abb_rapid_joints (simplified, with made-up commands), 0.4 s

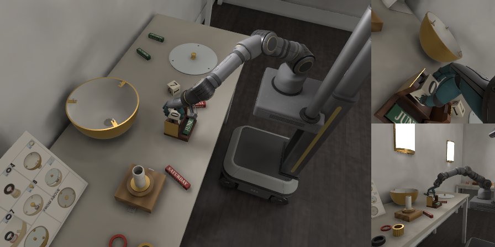R joints -36 53 32 60 -64 64 77, 482 424 878, -1 -5 -100, 100 1 -1, 41, tips 13 10 104, 17 64 105, 3 64 105. Torso joints 466. Base. Camera 236 1097 1759, 17 -59 -79, -94 -34 5
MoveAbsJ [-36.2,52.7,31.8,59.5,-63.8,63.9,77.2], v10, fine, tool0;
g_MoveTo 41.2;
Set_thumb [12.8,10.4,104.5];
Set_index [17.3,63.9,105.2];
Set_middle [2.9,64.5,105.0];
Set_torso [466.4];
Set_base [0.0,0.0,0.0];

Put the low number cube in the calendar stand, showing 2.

MoveAbsJ [-36.7,54.5,30.9,60.1,-65.0,62.1,79.2], v50, fine, tool0;
g_MoveTo 26.6;
Set_thumb [13.7,25.2,102.5];
Set_index [17.0,53.5,103.4];
Set_middle [3.2,59.4,103.9];
Set_base [0.0,-0.1,0.0];
